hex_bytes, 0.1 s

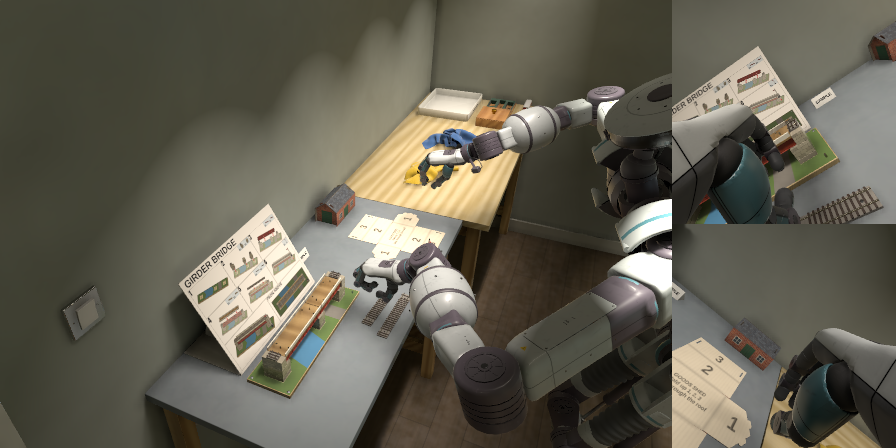R 324 916 1657, -25 94 23, -88 -32 35, 14, tips 21 41 153, 30 75 154, 5 75 154. L 79 996 1148, -25 96 14, 86 28 -42, 14, tips 24 -32 133, 26 -78 135, 8 -55 92. Camera 1939, -1 55 84, 100 2 0

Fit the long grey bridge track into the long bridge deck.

800800800800800800E1F80080080080080080080080080083686682B7917F780EE767FF7EF7F98008008007F3800807
